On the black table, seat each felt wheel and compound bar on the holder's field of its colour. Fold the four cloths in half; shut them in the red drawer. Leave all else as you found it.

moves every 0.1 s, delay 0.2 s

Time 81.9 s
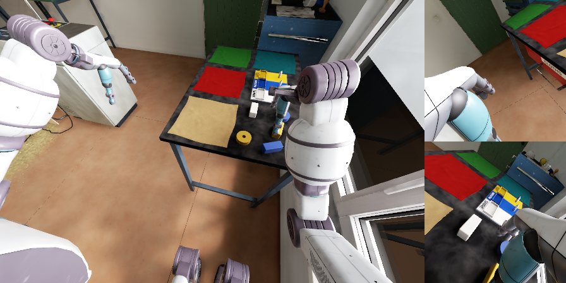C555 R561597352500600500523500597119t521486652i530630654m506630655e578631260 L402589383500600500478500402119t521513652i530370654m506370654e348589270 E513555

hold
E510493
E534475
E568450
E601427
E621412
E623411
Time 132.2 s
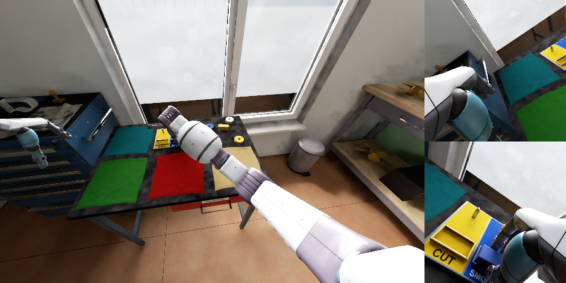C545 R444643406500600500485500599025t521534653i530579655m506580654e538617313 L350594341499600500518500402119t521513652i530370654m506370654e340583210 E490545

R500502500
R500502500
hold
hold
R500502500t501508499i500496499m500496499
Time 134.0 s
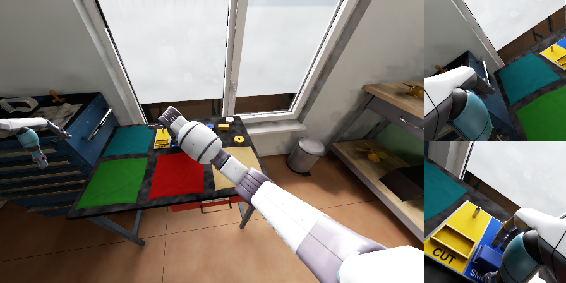C545 R444644406500600500485500599053t521521653i530594655m506596654e538617313 L350594341499600500518500402119t521513652i530370654m506370654e340583210 E490545

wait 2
R500497500t500499500i500501500
R500492500
R500483500
R502475501
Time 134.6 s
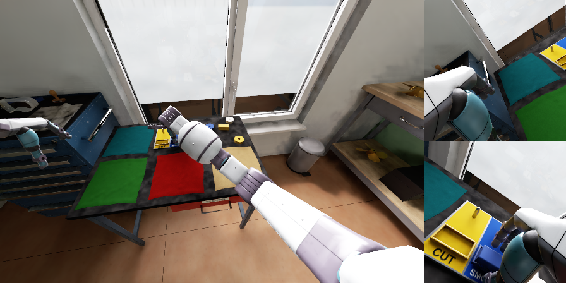C545 R444643406500600500485500599053t522521653i530595655m506595654e538617313 L350594341499600500518500402119t521513652i530370654m506370654e340583210 E490545

R508467504
R517466508
R528476512500502500500
R536489516500503500500e522495507
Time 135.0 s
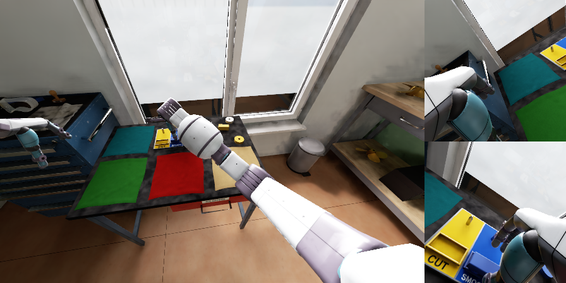C545 R446632407500600500485500599054t521521653i530595655m506595654e539615315 L350594341500600500518500402119t521513652i530370654m506370654e340583210 E490545

R541497518499504500500
R542499519499503500500
R542500519500503500500
R542500519500503500500
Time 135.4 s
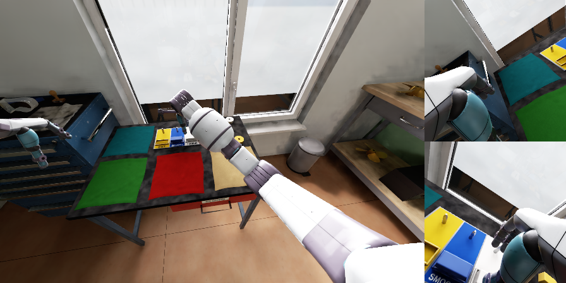C545 R461627413500600500489500599054t521521653i530595655m506595654e547613318 L350594341500600500518500402119t521513652i530370654m506370654e340583210 E490545

R542500518500503500500
R543500518500503499500e525496503
R542500519500503499500e525495503
R542499519500504500500e523495502
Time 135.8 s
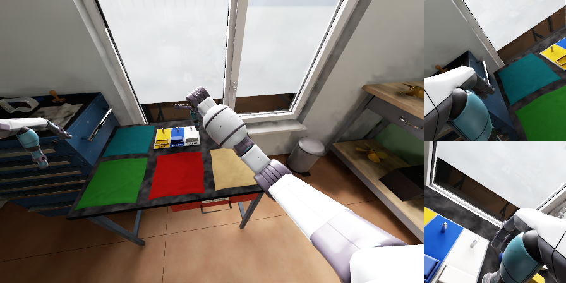C545 R478627421500600499493500600054t521521653i530595655m506595654e556612318 L350594341500600500518500402119t521513652i530370654m506370654e340583210 E490545

R542500519500504500500
R542500518500503500500
R542500519500503500500
R541500518501503500500
